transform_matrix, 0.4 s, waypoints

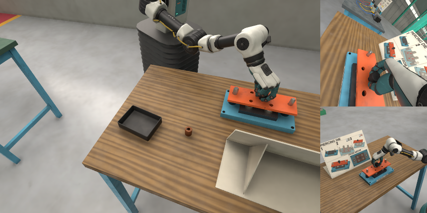R 751 -182 94, 3 -2 -100, 100 -2 3, 14, tips 15 33 124, 25 64 125, 5 59 125, -10 43 56, -22 42 51. Base. Camera 938 -791 637, -56 38 -74, 63 78 -7
matrix: 0.017 0.999 0.033 0.751 1.000 -0.016 -0.017 -0.182 -0.017 0.033 -0.999 0.094; gripper: 0.014; thumb: 0.015 0.033 0.124; index: 0.025 0.064 0.125; middle: 0.005 0.059 0.125; ring: -0.010 0.043 0.056; little: -0.022 0.042 0.051
base: 0.000 0.000 0.000

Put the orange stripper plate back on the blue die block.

matrix: 0.017 0.999 0.033 0.749 1.000 -0.016 -0.016 -0.183 -0.015 0.033 -0.999 0.096; gripper: 0.034; thumb: 0.015 0.021 0.125; index: 0.025 0.076 0.126; middle: 0.005 0.073 0.125; ring: -0.010 0.042 0.058; little: -0.022 0.041 0.052
